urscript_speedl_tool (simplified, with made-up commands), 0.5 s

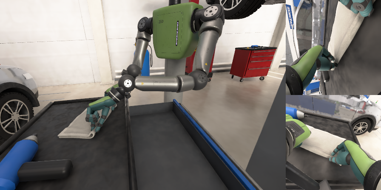R -176 324 592, -8 92 -39, -99 -3 14, 0, tips 15 41 126, 16 63 126, 6 44 74, -10 41 66, -21 39 59. L -204 324 425, -16 77 -61, 98 6 -18, 0, tips 15 -39 126, 16 -57 127, 6 -43 74, -10 -40 66, -22 -39 59. Camera 1163, -2 40 92, 100 4 0

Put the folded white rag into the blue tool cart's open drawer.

right: speedl(in_tool([0.044, -0.002, -0.102, 0.01, 0.00, -0.05]), a=5)
right: rq_move(255)
right: set_thumb([0.010, 0.075, -0.044])
right: set_index([0.015, -0.079, -0.041])
right: set_middle([0.000, 0.000, -0.008])
right: set_ring([0.000, 0.000, -0.006])
right: set_little([0.002, 0.000, -0.005])
left: speedl(in_tool([-0.070, 0.005, -0.088, -0.02, 0.02, -0.05]), a=5)
left: rq_move(255)
left: set_thumb([0.010, -0.070, -0.045])
left: set_index([0.016, 0.079, -0.049])
left: set_middle([0.000, 0.000, -0.008])
left: set_ring([0.000, 0.000, -0.008])
left: set_little([0.001, 0.000, -0.007])
